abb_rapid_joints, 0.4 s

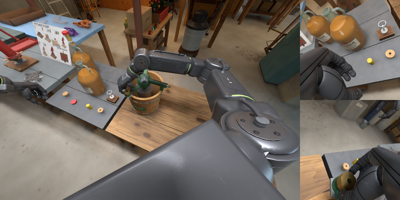R joints 68 44 -71 109 86 -62 -16, 472 -66 268, -1 0 -100, 25 97 0, 15, tips 11 18 105, 14 55 105, 5 38 58, -9 35 52, -18 34 47. L joints 109 58 -114 90 99 -59 5, 562 299 313, -22 8 -97, -88 42 23, 23, tips 13 -21 105, 18 -56 106, 4 -57 106, -11 -57 103, -23 -59 92. Torso joints 753. Base. Camera 119 -31 691, 50 -25 -83, -44 -90 0
T_ROB_R: MoveAbsJ [68.3,44.4,-71.4,109.4,86.4,-61.8,-16.0], vmax, fine, tool0;
T_ROB_R: g_MoveTo 15.4;
T_ROB_R: Set_thumb [11.5,18.4,104.8];
T_ROB_R: Set_index [13.7,55.1,105.3];
T_ROB_R: Set_middle [5.5,37.8,57.8];
T_ROB_R: Set_ring [-8.7,35.1,52.1];
T_ROB_R: Set_little [-18.3,34.0,46.9];
T_ROB_L: MoveAbsJ [108.8,57.7,-113.7,90.1,99.3,-58.5,4.9], vmax, fine, tool0;
T_ROB_L: g_MoveTo 22.7;
T_ROB_L: Set_thumb [12.6,-21.5,104.7];
T_ROB_L: Set_index [17.6,-56.4,105.7];
T_ROB_L: Set_middle [3.7,-57.0,105.9];
T_ROB_L: Set_ring [-10.5,-57.4,102.5];
T_ROB_L: Set_little [-23.4,-58.7,91.6];
Set_torso [753.5];
Set_base [0.0,0.0,0.0];

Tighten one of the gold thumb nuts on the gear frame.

T_ROB_R: MoveAbsJ [68.3,44.4,-71.4,109.3,86.5,-61.9,-16.0], vmax, fine, tool0;
T_ROB_R: g_MoveTo 22.6;
T_ROB_R: Set_thumb [5.8,14.3,104.8];
T_ROB_R: Set_index [19.4,59.7,105.4];
T_ROB_R: Set_middle [5.5,37.8,57.0];
T_ROB_R: Set_ring [-8.7,35.1,52.3];
T_ROB_R: Set_little [-18.1,34.0,46.9];
T_ROB_L: MoveAbsJ [108.7,57.6,-113.7,89.9,99.4,-58.5,4.8], vmax, fine, tool0;
T_ROB_L: Set_middle [3.2,-56.8,105.8];
T_ROB_L: Set_ring [-10.6,-58.1,102.7];
T_ROB_L: Set_little [-23.6,-58.5,91.7];
